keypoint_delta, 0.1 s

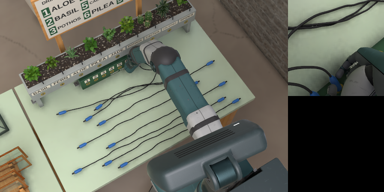R -41 1649 936, 31 68 67, -69 64 -34, 10, tips 20 30 105, 17 65 108, 7 44 64. Base. Camera 1684, -1 91 42, 100 1 0

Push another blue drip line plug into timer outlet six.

R516476482512499493501502496t498497501i500502499m500500506 B500500500
